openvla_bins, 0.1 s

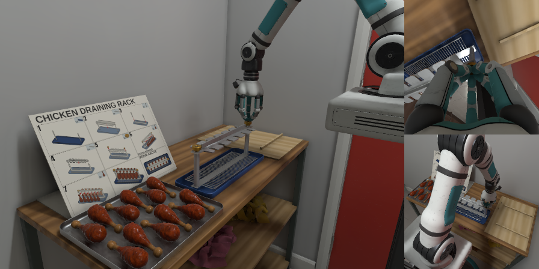R 185 -69 1149, -2 95 30, 91 14 -40, 9, tips 0 -12 144, 12 -4 144, 7 10 145, -8 11 144, -11 -3 144. Base. Camera 1234, 2 -95 -30

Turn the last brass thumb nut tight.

128 128 128 128 92 116 26 128 126 129 130 127 129 130 131 129 127 129 129 125 127 129 128 128 128
